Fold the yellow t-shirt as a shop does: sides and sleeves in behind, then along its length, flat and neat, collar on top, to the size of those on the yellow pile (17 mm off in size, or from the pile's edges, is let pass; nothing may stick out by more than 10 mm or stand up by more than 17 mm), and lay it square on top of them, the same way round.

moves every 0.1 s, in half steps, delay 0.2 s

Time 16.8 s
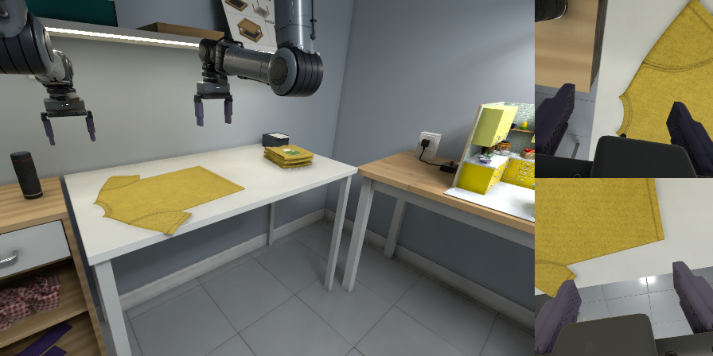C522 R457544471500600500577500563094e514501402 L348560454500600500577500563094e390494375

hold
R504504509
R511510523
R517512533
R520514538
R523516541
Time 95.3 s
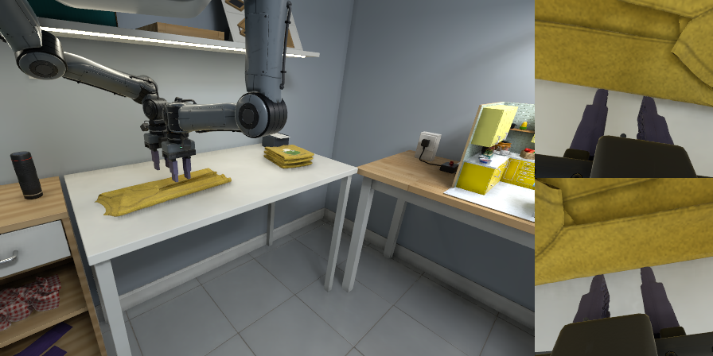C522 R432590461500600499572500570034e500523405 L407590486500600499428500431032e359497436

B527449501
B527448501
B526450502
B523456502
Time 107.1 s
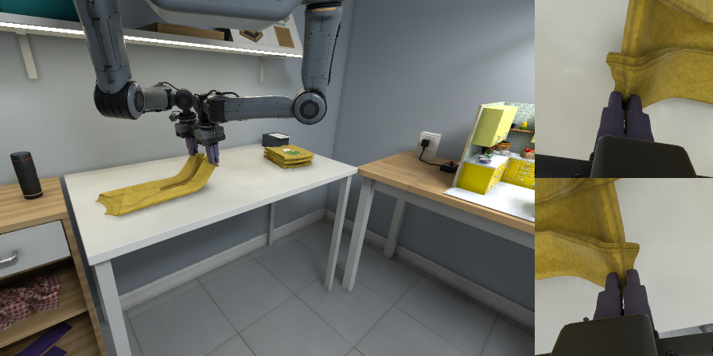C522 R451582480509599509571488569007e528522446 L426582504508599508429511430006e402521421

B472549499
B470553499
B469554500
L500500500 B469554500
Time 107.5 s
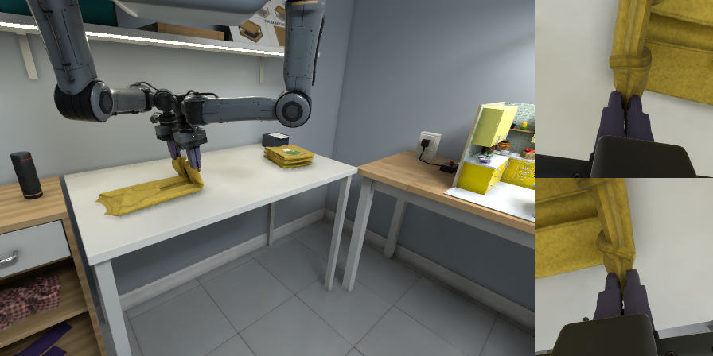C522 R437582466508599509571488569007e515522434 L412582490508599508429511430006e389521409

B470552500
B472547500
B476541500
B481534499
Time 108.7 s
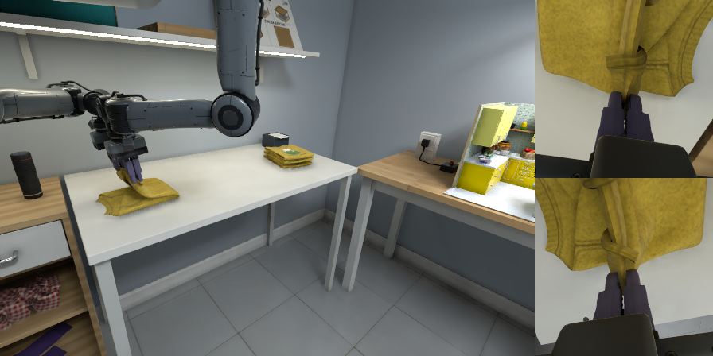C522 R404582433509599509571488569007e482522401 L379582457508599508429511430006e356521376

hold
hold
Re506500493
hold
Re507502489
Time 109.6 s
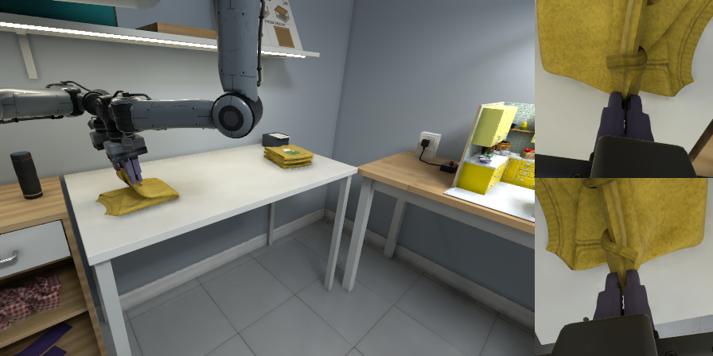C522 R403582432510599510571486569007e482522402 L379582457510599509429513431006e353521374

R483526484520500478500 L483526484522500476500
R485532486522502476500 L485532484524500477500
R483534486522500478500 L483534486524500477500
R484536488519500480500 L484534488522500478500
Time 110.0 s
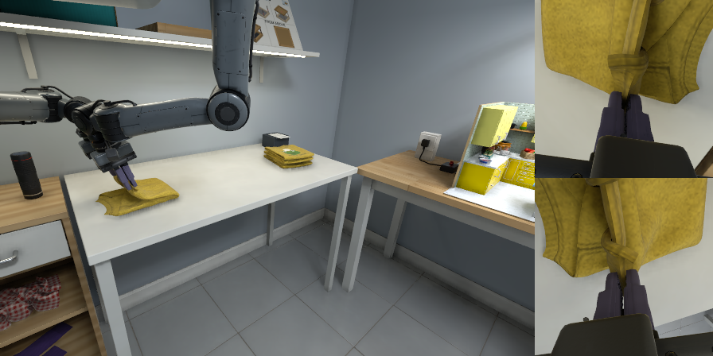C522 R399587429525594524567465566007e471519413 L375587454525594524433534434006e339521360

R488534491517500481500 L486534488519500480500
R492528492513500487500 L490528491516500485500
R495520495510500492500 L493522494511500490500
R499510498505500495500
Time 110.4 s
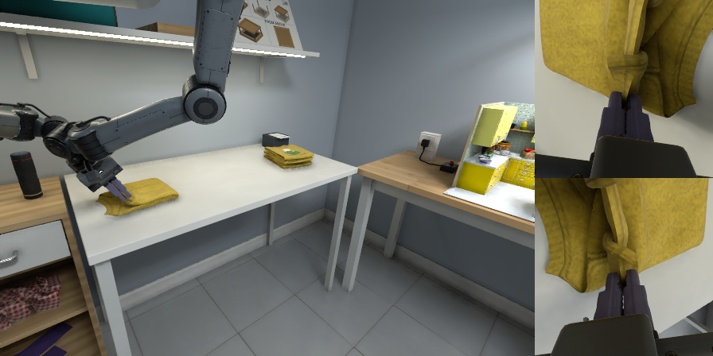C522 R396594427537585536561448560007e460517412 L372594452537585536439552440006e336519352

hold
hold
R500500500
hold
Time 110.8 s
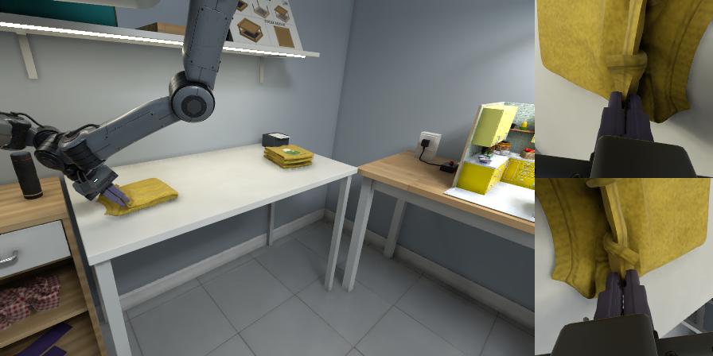C522 R396597426541582540558442557006e455516410 L371597451541582540441557442006e335519351

hold
L502500500
hold
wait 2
R500500500500500500509 L500500500502500500510
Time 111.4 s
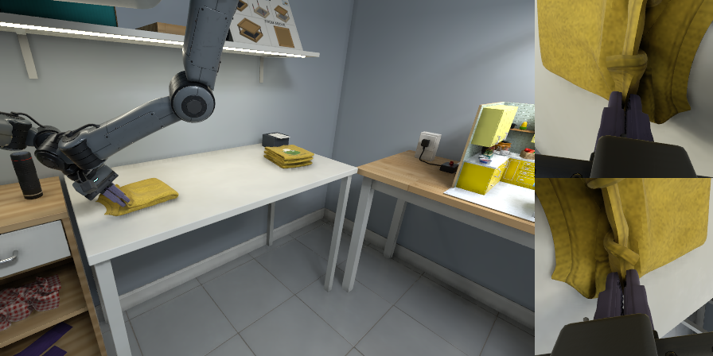C522 R396597426541582540558443557006e455516410 L372597451541582540441557442006e335519351

R498502500500500500519 L498502500502500500520
R499502498 L499502498
R499500498500500500523 L498500500500500500530
R499500498 L498500500
L498500500
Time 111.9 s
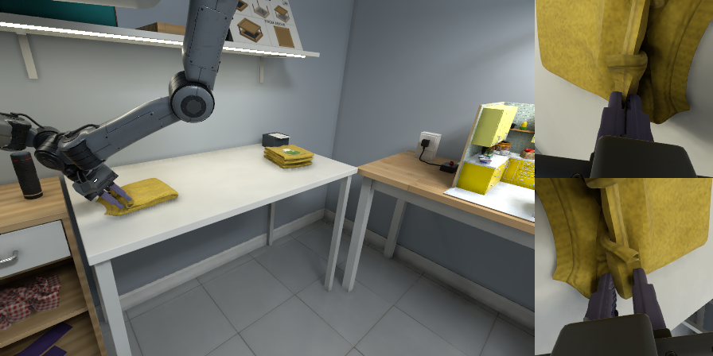C522 R395597426541582540558443557032e455516410 L371597451541582540441557443009e335519350

L499500498
hold
hold
hold
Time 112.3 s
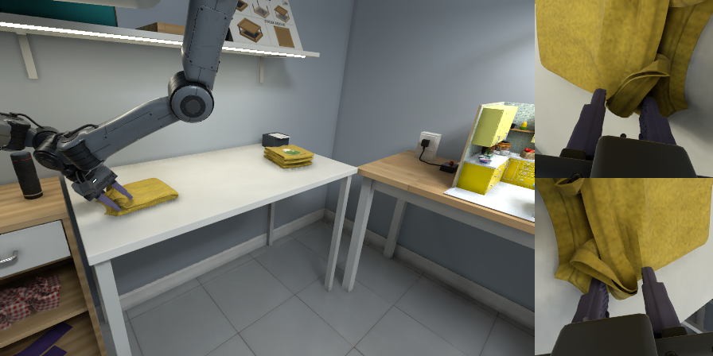C522 R395597426541582540558443557035e454516410 L371597451541582540441557443036e335519350

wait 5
R501496502495500505514 L503496503493498504514
R503492505487500511516 L505494505487498511516
R506494508481500518500 L506494508484500517500
R507498504480500522500 L505500505479500520500
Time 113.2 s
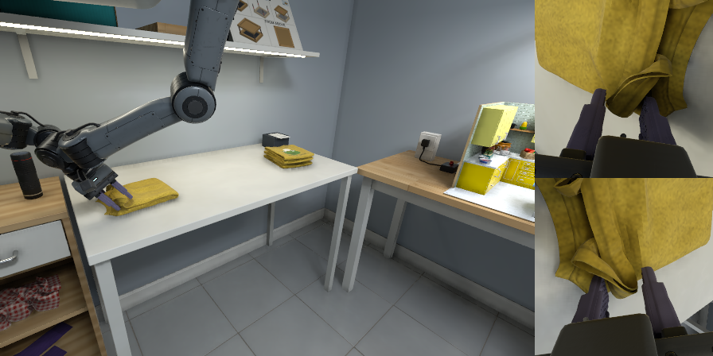C522 R395596426538585536561448560035e458517411 L372596451537585537440552440041e335519352

R503502503478500522500 L503504503478500522500
R501504502478500522500 L501504502478500524500
R498504500480500522500 L496502499478500522500
R497504497483500521500 L497502495481500520500e527504535
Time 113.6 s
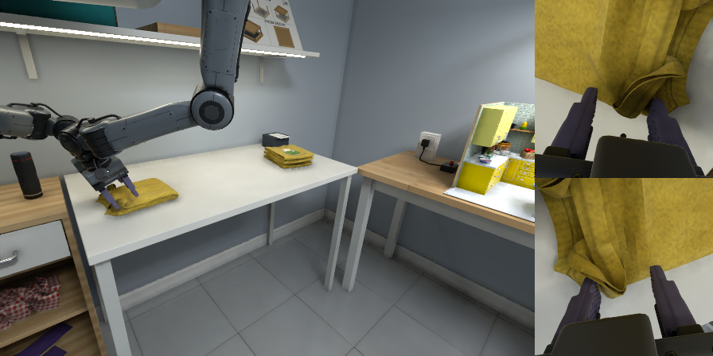C522 R396596427522595521568469567051e470521406 L372597452522595522433531433052e338520361

R492504490484500517500 L492504490481500518500
R487504485484500515500 L487504487484500517500
R479502483487498513500 L481500485487500513500
R480500481491500512500 L480500481489500510500
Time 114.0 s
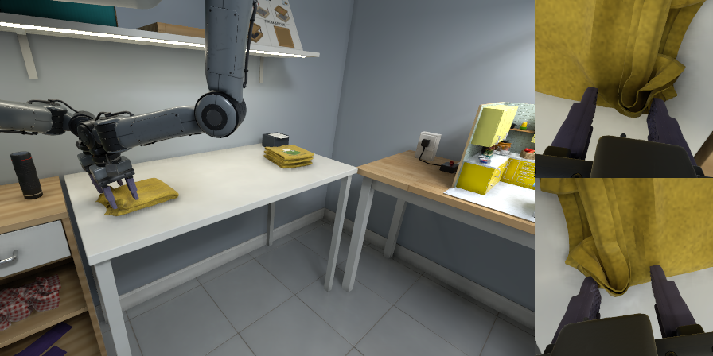C522 R395597425509599508571488570051e474523395 L371597450509599509430512430052e343521367

R478500478494500509500 L478502478492500506500
R478502478 L479502476495500505500
R476500480 L476502478
R476500478 L476500478
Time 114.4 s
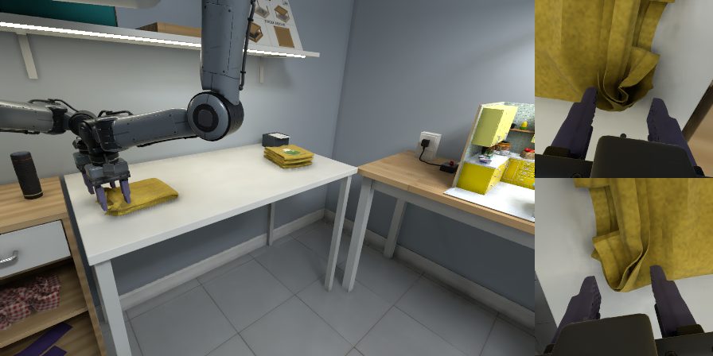C522 R390597421503600503571496570051e472523390 L366597446503600502429504429052e344521367

R478498478 L478498478
R482496481 L482496481
R485488486 L487490487502500499500
R488482489502500499500 L488482489503500497500
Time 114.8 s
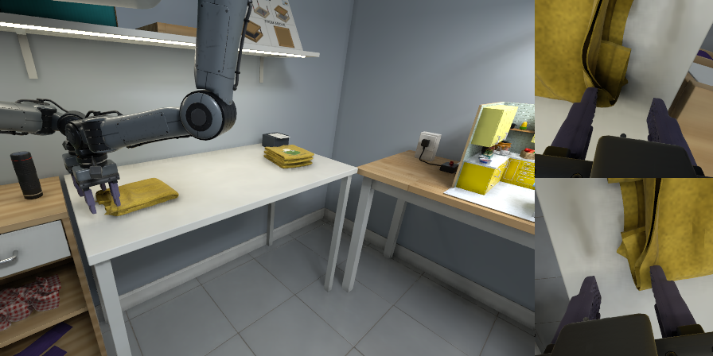C522 R385597416503600503571496570051e468523390 L361597441503600502429503429052e342521362

R492476492503500495500 L492476492503500495500
R497474495506500493500 L495474495505500495500
R499482498 L499482498
hold
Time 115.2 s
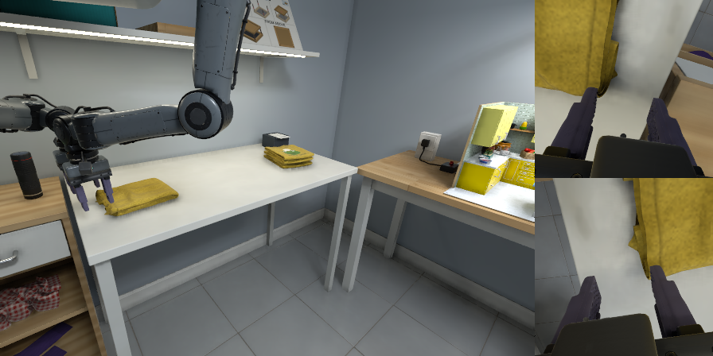C522 R383592414506600506571492570051e467522394 L359592439506600506429508430052e343522358

hold
hold
R515492516500500500514 L517494514500500500514
R529486534498500501531 L534488529500500500530
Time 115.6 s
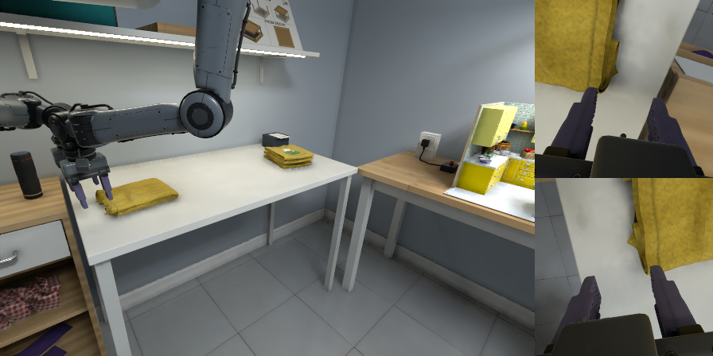C522 R383591414506600506571491570051e467522394 L359591439506600506429508430052e344522358

R541486545 L546486542e538504538
R543488543498500501540 L546486542498500501540e539502544
R545490546498500501537 L548490540497500503529e530498548
R544494550500500502500 L549494543e519494548
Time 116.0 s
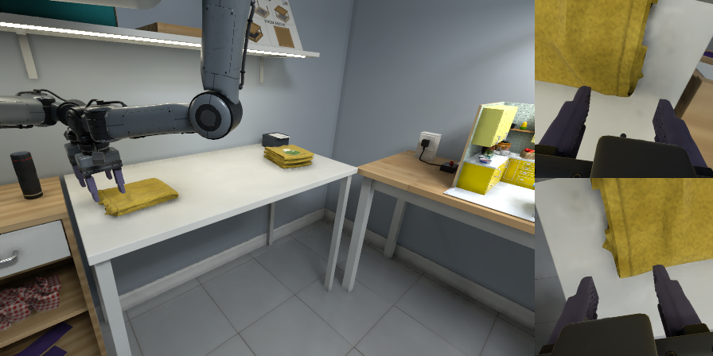C522 R391588423505600504571493570071e474523394 L368588447506600505429508430079e351522366

R541502545498500501500 L546500542498500501500e512492546
R538508540498502501500 L543506537498500501500
R534514537497502503500 L537512534497502503500
R531520532 L532520528
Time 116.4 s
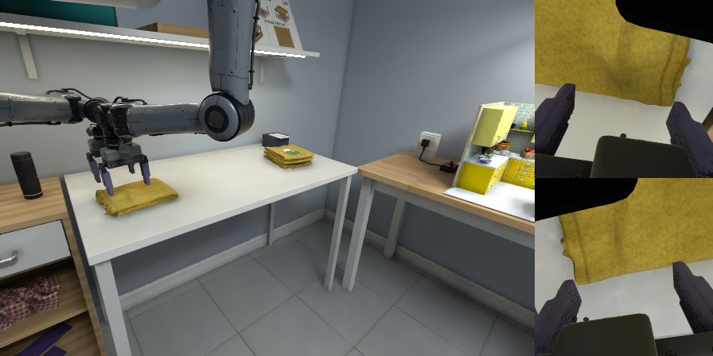C522 R400588432504600503571495570094e478523392 L377588455504600503429505430093e353521374

R523526524500500502500 L525526523500500502500
R514530518500500502500 L517530516500500502500
R509532513498500501500 L512532511498500501500
R508532508498500501500 L509532506
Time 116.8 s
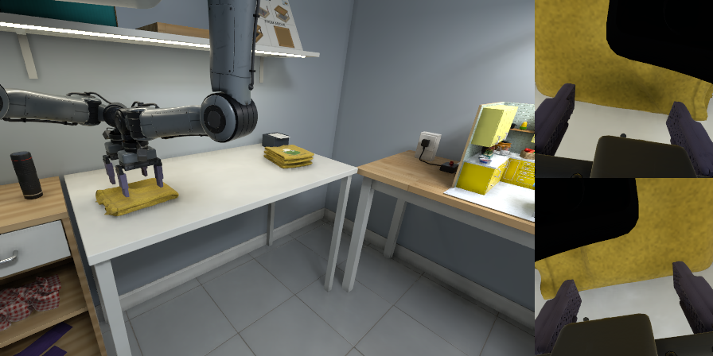C522 R406594439502600501571498570094e479523388 L384594461502600501429502430093e352518385

R505532505 L505530503500500502500
R502528500500500502500 L500528500
R500516502 L500516502
hold
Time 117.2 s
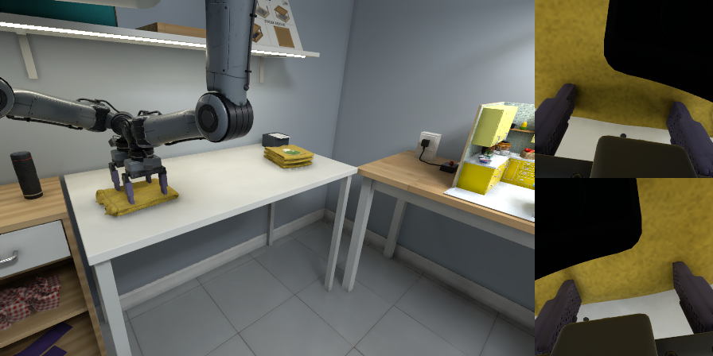C522 R407601440500600500571500570094e477523387 L385601462500600500429500430093e351516389

hold
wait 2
L500502500
R500502500
R500504498 L500502500
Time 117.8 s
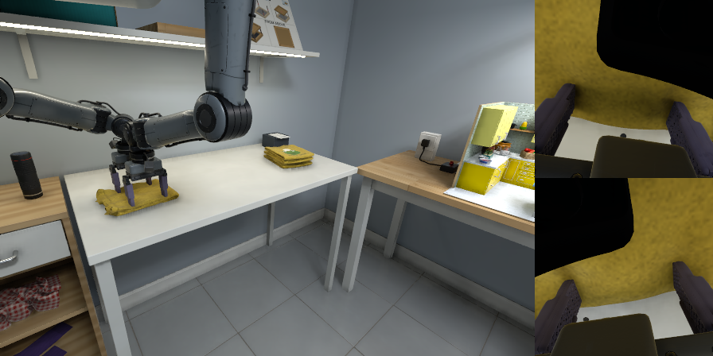C522 R407601440500600500572500570094e477523387 L385602462500600500429501430093e351516389

hold
R500502500 L500502500
R500502500 L500504500
R500502500
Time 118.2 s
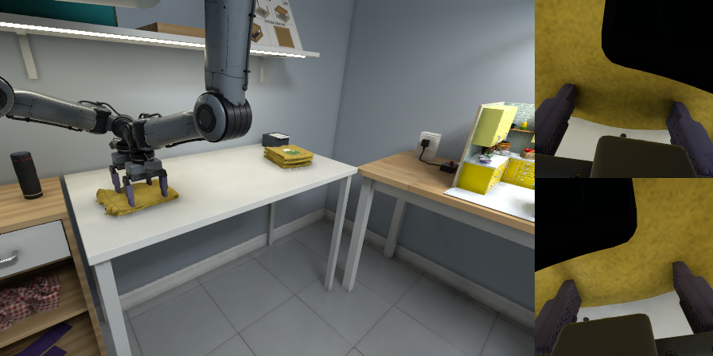C522 R407602440500600500572500570094e477523387 L385602462500600500429501430093e351516389

R500504500
hold
L500502498
L500504498
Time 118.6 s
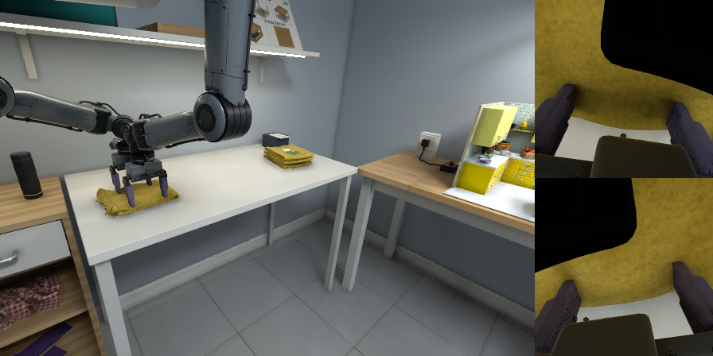C522 R407602440500600500571500570094e476523387 L385602462500600500429501430093e351516389

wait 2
R500504498 L500502500
hold
R500502500
hold
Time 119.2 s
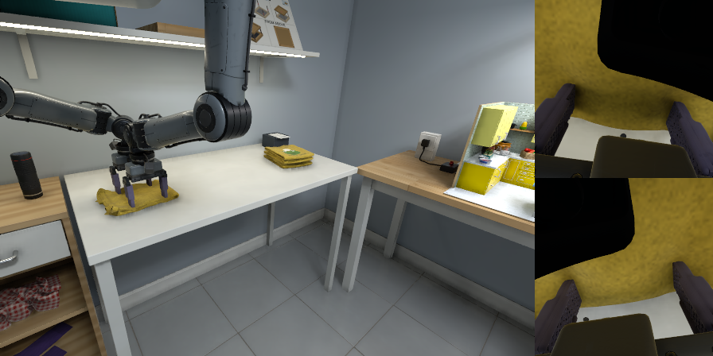C522 R407602440500600500571500570094e476523387 L385602462500600500429501430093e351516389

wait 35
R502502499500498500500 L500502498500498500500
R505502497500496500500 L501502494500496500500
R511504496500492500500 L503502488500492500500
R515504495498486500500 L506504483498486500500
R520502493498482500500 L509504480498484500500
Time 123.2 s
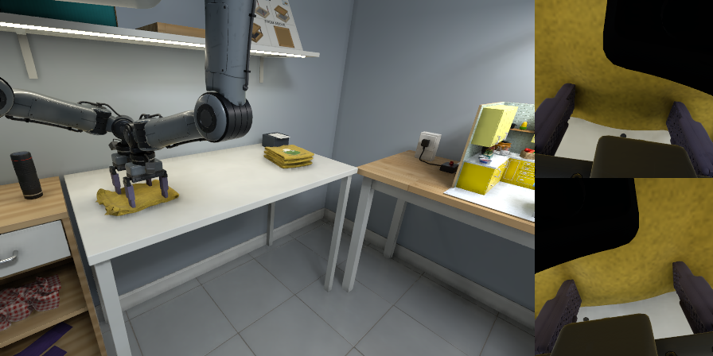C522 R408602440500600500570500571094e477523387 L386602462500600501430501428093e351516389

R524502493500482500500 L509502478500480500500
R527504492500480500500 L511504472500478500500
R529504492500476500500 L513504470500476500500
R522502495500480500500 L510504476500480500500
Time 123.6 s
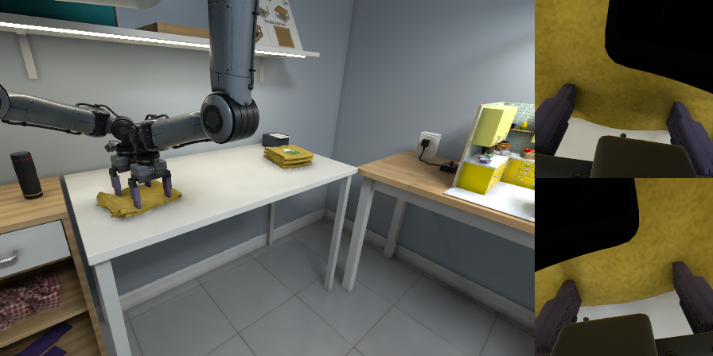C522 R413603439500600500558500581094e482523385 L387602457501600500442501418093e352519383

R514504495
hold
R500502498
hold
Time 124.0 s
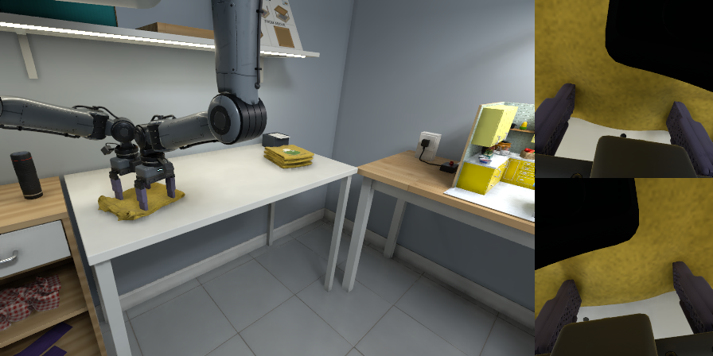C522 R415603438500600500551500586094e484523384 L389603454501600501449501414093e353520379

R505502497498494500500 L502504492500496500500
R514504495498486500500 L506504483500488500500
R522504493500480500500 L511504472498480500500
R527502492500476500500 L514504466498476500500
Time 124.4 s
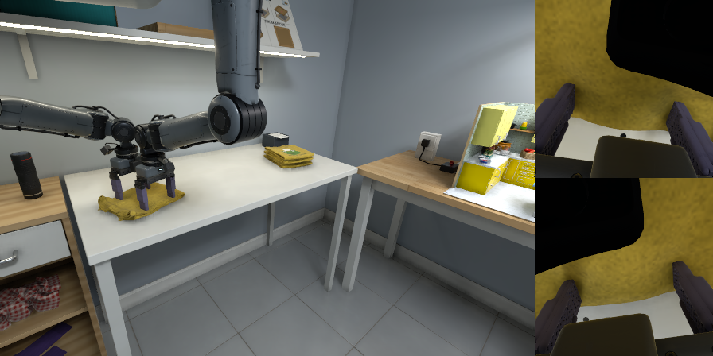C522 R416603438500600500547500588094e485523384 L389603453501600501453501412093e353520378

R530504493498474500500 L517504463500472500500
R530504493498470500500 L518504461500470500500
R530504493500468500500 L520504460500470500500
R530504493500470498500 L522506458500468500500
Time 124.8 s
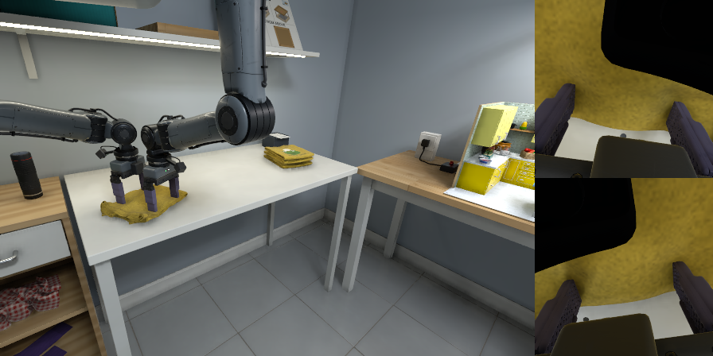C522 R421603437500600500531500595094e488523382 L392603447501600501469501405093e354522372

R530504493499470498500 L524504459498468500500
R529504492498468500500 L524504459498470500500
R527502492500468500500 L524504459500470500500
R527504492500470500500 L525504457500468500500
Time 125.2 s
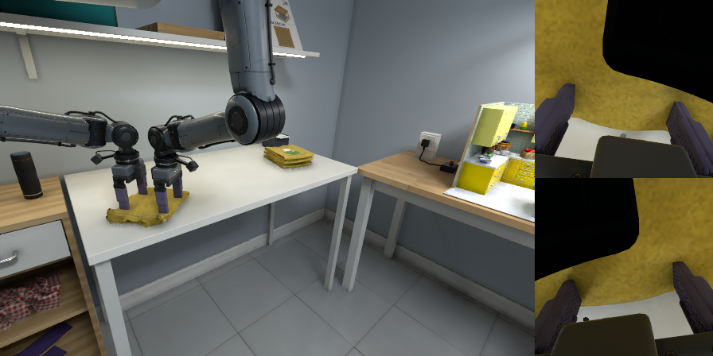C522 R428603436500600500505500600094e494522381 L397603437501600501495501400093e355523362

R527504492498470500500 L527504457498468500500
R525504492498468500500 L529504458498470500500
R525504492500468498500 L529504458500470500500
R525504492500468498500 L531504456500468500500
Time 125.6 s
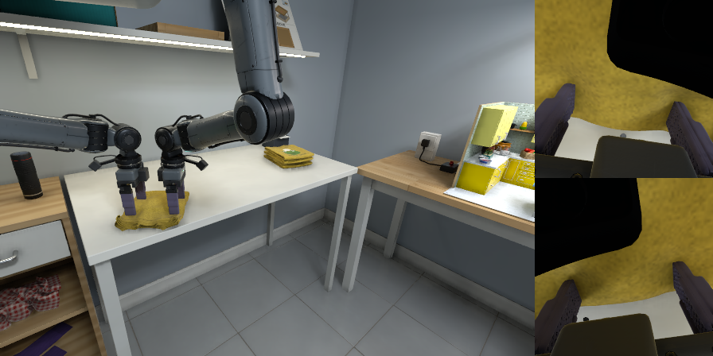C522 R433603435500600500481500598094e499521380 L403603429500600500519500402093e355523356

R523504491498468500500 L533504457500468500500
R521504491498470500500 L533504458500468500500
R519502490500470500500 L530504460498470500500
R519502490500470500500 L532504460498472500500
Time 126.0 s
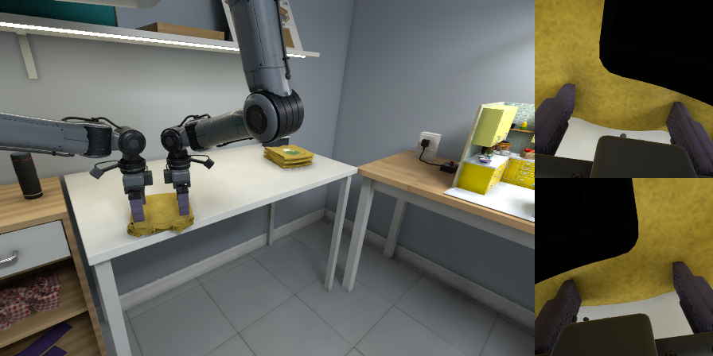C522 R437603433500600500459500591094e503520381 L409603421500600501542501409093e354523352

R517504490498474500500 L531504464500474500500
R513504491498478500500 L526504469500478500500
R510504492500482498500 L518504476498482500500
R510504492500488498500 L515504481498488500500
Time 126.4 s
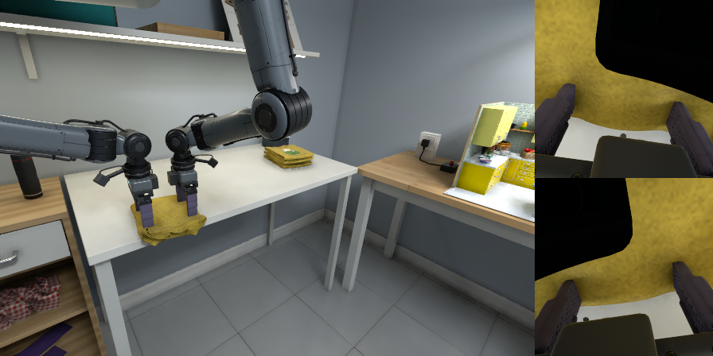C522 R440603432500600500444500583094e506519381 L415603414500600501557501418093e355523351

R507504496498492500500 L511504488500494500500
hold
L501504496
hold
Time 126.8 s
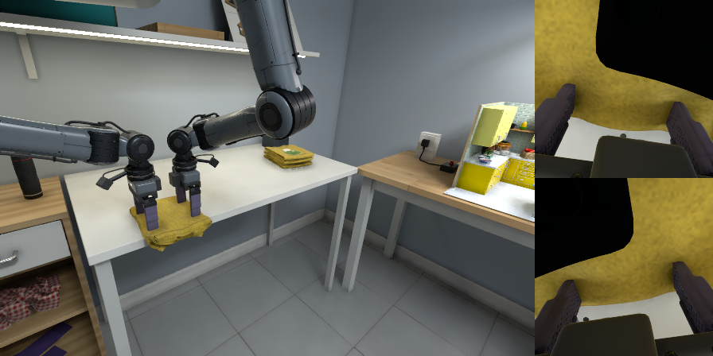C522 R441603431500600500437500578094e508518382 L418603411500600501563501422093e355523350

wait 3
R503488497 L501488496
R503472497 L501472496
R499464498504504501500 L500464498501502502500
R498462501508508502500 L498462501505506503500
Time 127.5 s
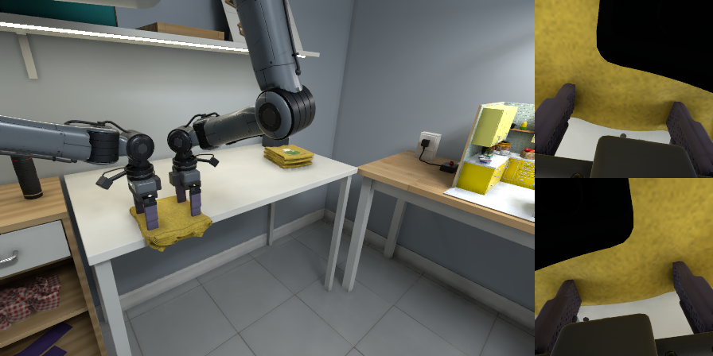C522 R442602431500600500437500578094e508518381 L418602411500600501563501422093e355523350

R498458501507510504500 L495458505509510504500
R494456499509512506500 L491456502509514504500
R490458498511514505500 L485458503511514507500
R489462495513516505500 L483462502513514507500
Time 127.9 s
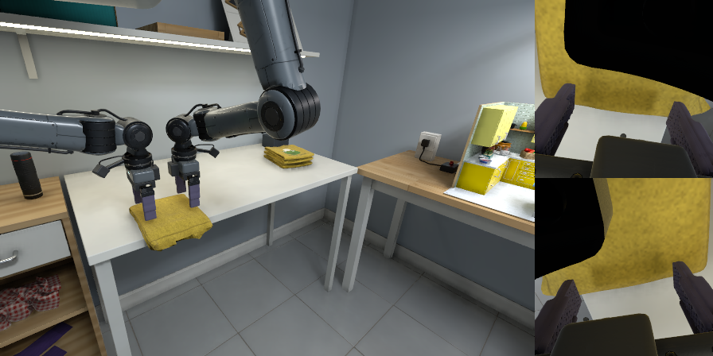C522 R441592431498600505442495581094e511517376 L417592411498600506558506419093e347522353

R483466494515516508500 L475468502513516507500
R480472489515516508500 L471474499513518507500
R475480484513516507500 L465480500513518507500
R472488481513516507500 L459488500513516507500
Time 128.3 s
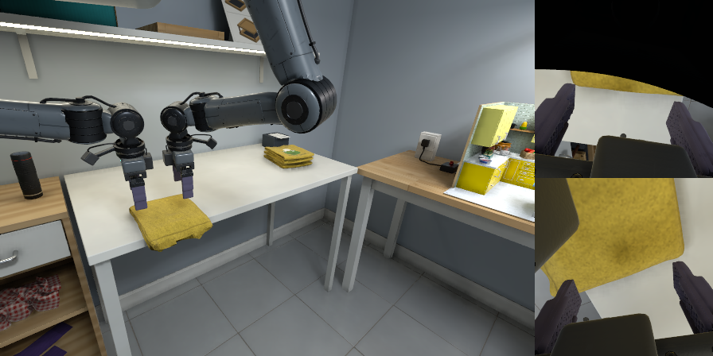C522 R438583429494599516453483587094e523512387 L412584411494598516547517414093e335519362

R472496479513516507500 L457496498511516507500
R476502478511516507500 L457502498511514505500
R475506474509514506500 L457504498511514505500
R472508473509512504500 L453506497509514506500
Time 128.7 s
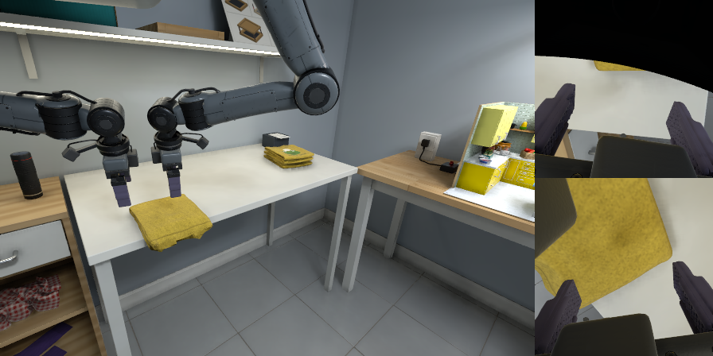C522 R433581426492596526464473589094e525507407 L405581411491596525536527411093e325514368

R475508476509510504500 L457506498507512504500
R478510478507508504500 L464508497507508504500
R489508485 L478506497
L492502498502502500500
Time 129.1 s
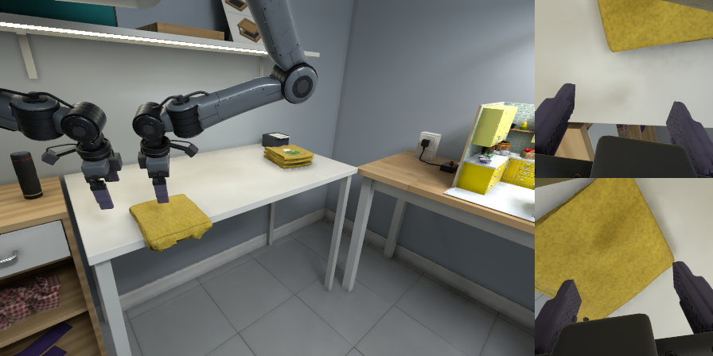C522 R427582421491593534475464590094e514504429 L395582411491594534526535410093e314506378

hold
R500500500500500500500
hold
hold
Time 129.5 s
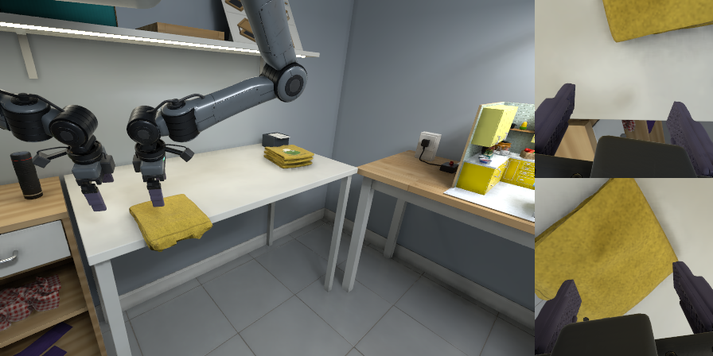C522 R426583419491593536477463590094e510504432 L392583411491593536524538410093e312503383

hold
B497496504
B490490511
R503500497 B482482520
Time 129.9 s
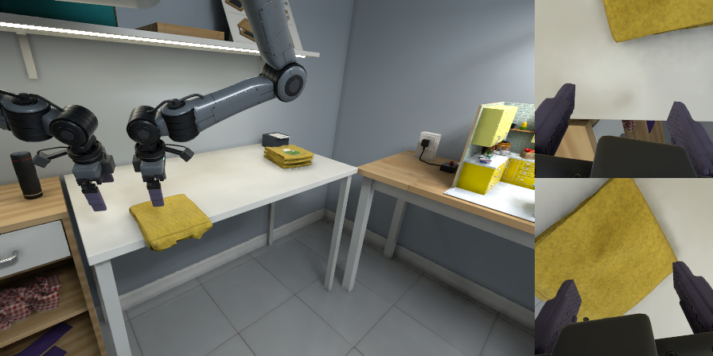C522 R426583419491593536477463590094e510504432 L392583410490593536524538410093e312503382

B475473528
B469466536
B464461542
B460457546
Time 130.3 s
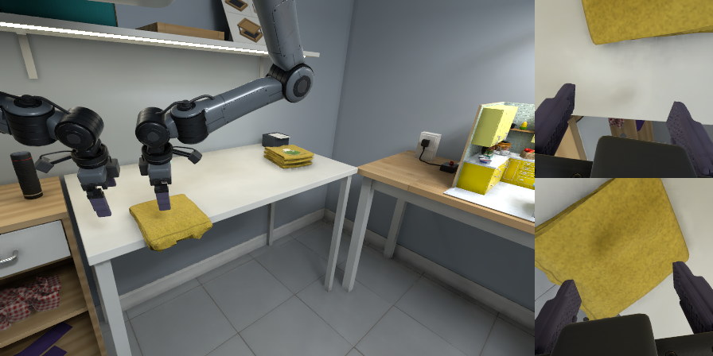C522 R433583413489593535470463588094e515505432 L400583402488593535530537412093e320503371

B458454549
B458452551
B458453550
B460456547
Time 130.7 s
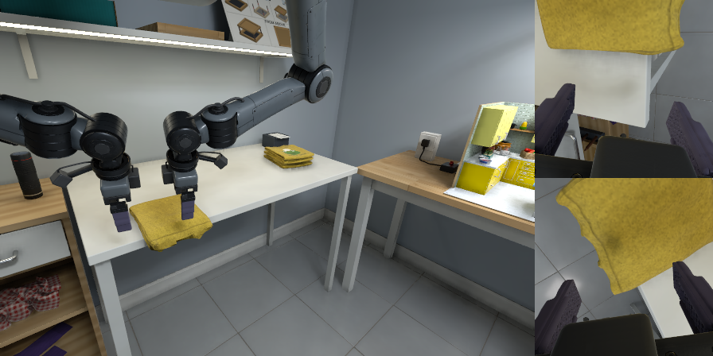C522 R452583401483593533456463582094e530504433 L421583385483593533544537418093e350503339

B463460543
B468465538
B474471531
B480479523
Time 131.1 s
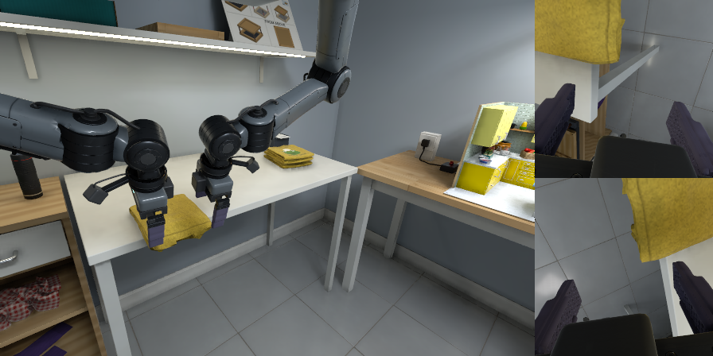C522 R469583394479593530445463575094e542504436 L441583373478593530555537425093e376503318

B488487514
B495495506
hold
hold
